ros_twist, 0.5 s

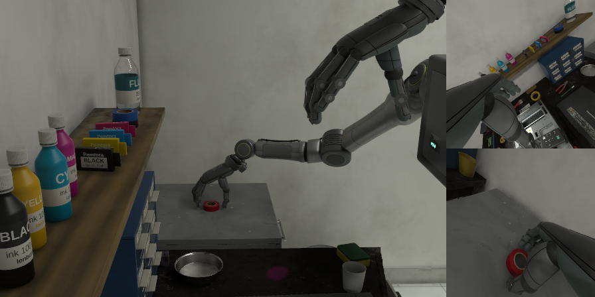R 729 -591 24, 7 1 -100, 100 3 7, 77, tips 18 8 148, 25 103 149, 5 103 149, -15 103 145, -32 102 131. L 449 407 624, 0 0 -100, -100 0 0, 114, tips 18 13 147, 25 -124 148, 5 -124 149, -15 -125 145, -33 -123 122. Camera 635 1172 811, 3 -95 -31, -100 -3 0

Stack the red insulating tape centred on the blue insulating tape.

right_twist: {linear: {x: 0.000, y: 0.000, z: -0.002}, angular: {x: 0.00, y: 0.00, z: 0.00}}
right_gripper: {position: 0.041}
right_thumb: {thumb_x: 0.001, thumb_y: 0.016, thumb_z: 0.000}
right_index: {index_x: 0.000, index_y: -0.019, index_z: 0.000}
right_middle: {middle_x: 0.000, middle_y: -0.018, middle_z: 0.000}
right_ring: {ring_x: 0.000, ring_y: -0.022, ring_z: 0.000}
right_little: {little_x: 0.000, little_y: -0.019, little_z: 0.000}
left_twist: {linear: {x: 0.000, y: 0.000, z: 0.000}, angular: {x: 0.00, y: 0.00, z: 0.00}}
left_gripper: {position: 0.114}
left_thumb: {thumb_x: 0.000, thumb_y: 0.000, thumb_z: 0.000}
left_index: {index_x: 0.000, index_y: 0.000, index_z: 0.000}
left_middle: {middle_x: 0.000, middle_y: 0.000, middle_z: 0.000}
left_ring: {ring_x: 0.000, ring_y: 0.000, ring_z: 0.000}
left_little: {little_x: 0.000, little_y: 0.000, little_z: 0.000}
